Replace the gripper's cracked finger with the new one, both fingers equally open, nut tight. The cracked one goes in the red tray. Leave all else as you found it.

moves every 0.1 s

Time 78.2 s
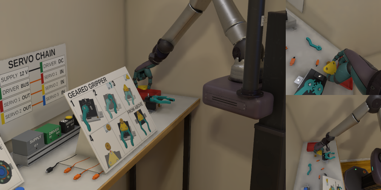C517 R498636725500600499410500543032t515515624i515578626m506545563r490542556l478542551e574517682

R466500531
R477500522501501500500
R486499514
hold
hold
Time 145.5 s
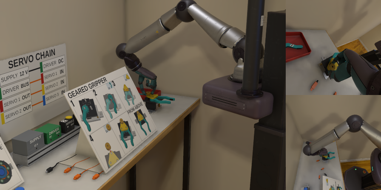C517 R506641715500600500599500517015t515526624i515567626m507545562r490543556l478541551e548540684

R501499500500432500500t500498500i500502500m500499504r500499504l500500502
R501499499500430500500m500499506l500499503
R502498499500429500500t500499500i500501500m500500506r500497505l501497504
R502498499500429500500m499500506r500499505l501498505
R502499499500429500500m499500505r500499505l500500503
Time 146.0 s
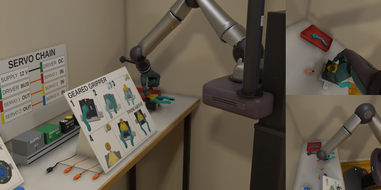C517 R506641716500600500543500590018t515524624i515570626m507544569r490540562l479539556e556525680

R502499498500429500500m500500502r500500504l500500503
R501500498500429501500m500500502
R502499498499429501500m500500502
R502500498499430501500l500500501
R503500498499430500500
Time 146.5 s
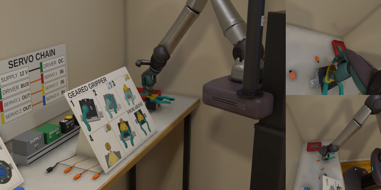C517 R505641715500600500449500586018t515524624i515570626m506544574r490540566l479539559e571517681

R503500499500430500500
R503499500500429501500
R503499501499429501500e529523527
R504499502499429501500
R503499502499429501500e500531522
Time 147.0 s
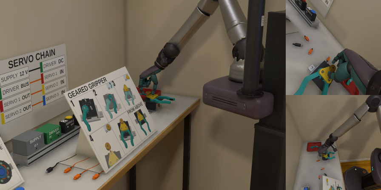C517 R505641714501600500400501505018t515524624i515570626m506544574r490540566l478539559e584522690

R503499503499430501500
R502500503499430501500
R502500502499432500500
R502500502499440500500
R501499502499451499500
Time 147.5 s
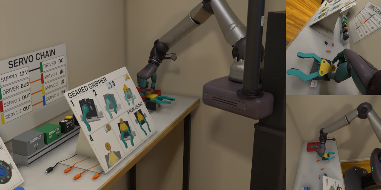C517 R506641715500600500438500422018t515524624i515570626m506544574r490540566l478539559e577536697

R501499502500469500500
R500499501500484500500
hold
hold
hold
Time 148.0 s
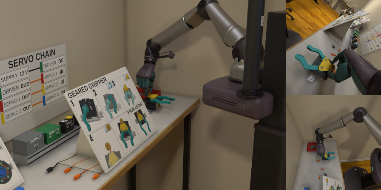C517 R506641715500600500461500408018t515524624i515570626m506544574r490540566l478539559e572541698

hold
hold
Rt500504501i500494500
hold
Rt500505500i500494500
Rt500506500i500494500
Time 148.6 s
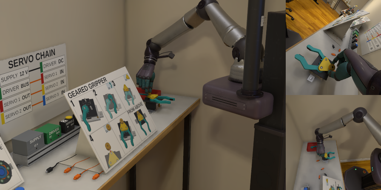C517 R506641715500600500461500408012t515527625i515565626m506544574r490540566l478539559e572541698

Rt500504499i500496499
Rt501510497i501490497m500500499r500500499l501500499
Rt501516495i502484494m500500497r500500497l501500497
Rt502518495i503482494
R500499500500506500500t501518495i503482494m500500497r500500497l501500497
R500499500500517500500m500500497r500500497l501501498
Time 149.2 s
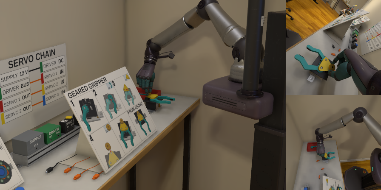C517 R506641715500600500459500409010t515529625i516563625m506544570r490540562l479539556e572541698

R500499500500533500500t501516495i502485495m500500497l500501498
R501499500500549500500t501513496i502488496m500500497r500500497l500500498
R501499499500560500500m500500497l500500498
R501499499500566500500m500500497r500501497l500501498e524461484
R501499499500568500500m500500497l500501498
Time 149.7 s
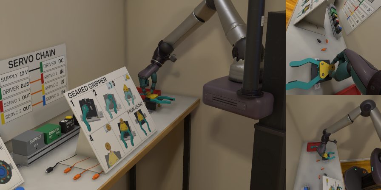C517 R506641715500600499410500457010t513528624i516562625m506544566r490541558l479540553e582531695

R501499500501568500500t504515497i501488497m500500497
R502499500501568500500t504517495i501487496m500501498r499501499l500501499
R502499499501568500500t505519495i501485496r499501499
R502499499501568500500i502484494m500501499
R501499499501568500500r500501499e467483476
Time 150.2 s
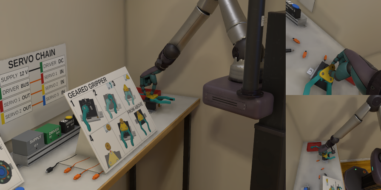C517 R506641715500600499412500548010t514529624i515563625m507545563r490542557l478542551e582519687

R501499499501568500500
R501499499501568499500e453494476
R501499499501568499500
R501499499501568499500
R501499499500568499500
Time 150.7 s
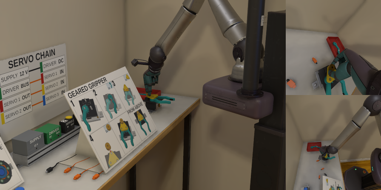C517 R506641716499600500486500599010t514528625i515562625m507545563r490542556l478542551e566517679

R501499498500568499500
R501499498500568499500
R500499498500569499500
R500499498500569499500
R500499498499568499500
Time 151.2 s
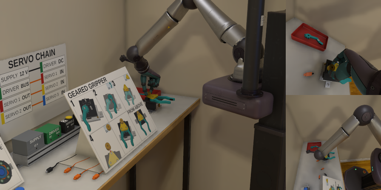C517 R506641715499600501572500569010t515528625i515562625m507545563r490542556l478542551e552528679

R500499499499568500500
R500499499499568500500
R500499499500563500500
R500499499500554499500
R500499500500539500500
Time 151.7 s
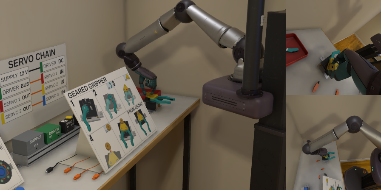C517 R506641715500600501599500490010t514529624i515563625m507545563r490542556l478542551e546542684

R500499500t504513496i502489497r500501499
R500499500500510500500t504508498i501493499
hold
Rt503508498m500499501r500500501
Ri501491497
R501499500500499501500t501505499i501493498
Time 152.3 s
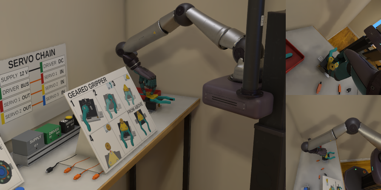C517 R506641715501600500597499476010t516530624i515565626m507545563r490543556l478542551e546546685

R501499500500493501500t500502500i500498500m500501500r500500499
R501499500500485501500t500499500i500501500m500501499
R501499499500470500500t500497500i500503500
R501500499500457500500t500495500i500505500
R501499499500444500500t499493500i500506500m500498503r500499502l500499501
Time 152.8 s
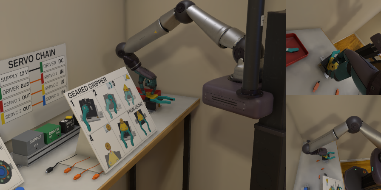C517 R506641715500600500600500502015t516526625i515568626m507545562r490543556l478542551e547542684

R502499500500436500500t499497500i500504500m500498507r500498506l500498505
R502499500500432500500i500502499m500499508r500499505l500499504e515461486
R502499500500430500500i500500499m500499507r500499503l500499503
R501499499500429500500i500499500m500500505r500500502l500500502
R501499498500429500500m500500502
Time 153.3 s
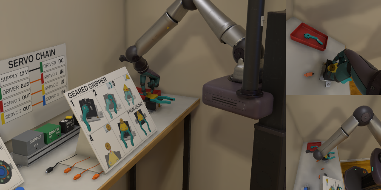C517 R506641716500600500560500580019t515523625i515572625m507543572r490541561l478540556e553527679

R501499498500429500500m500501502r500500502l501500502
R501499499500429500500i500499500r500500502
R502499499500429500500l500500502
R502499498500429501500r500500502l500500502
R502499498499430501500e546494518
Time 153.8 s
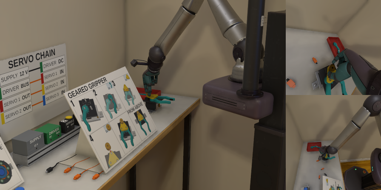C517 R505641716500600501466500594019t515523625i515571626m507544574r490541564l478540559e566517678

R503500498499430500500
R503499499499430500500r500499501
R503499500500429501500
R503499501499429501500
R503499502499429501500e520530528
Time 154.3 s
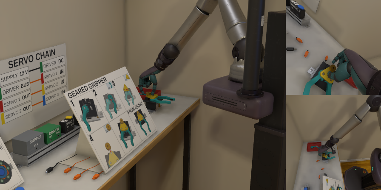C517 R505641714501600500403501525019t515523625i515571626m507544574r490540566l478540559e583520688

R503499503499430501500
R503500503499430501500
R502500502499430501500e481541520
R502500502499431500500
R501499502499440500500
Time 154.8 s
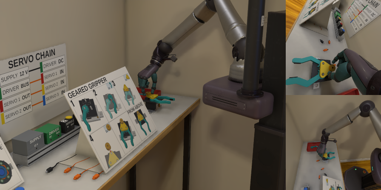C517 R506641715500600500425500434019t515523625i515571626m507544574r490540566l478540559e581534697

R501499502499451500500
R500499502499469500500
R500499501
hold
hold
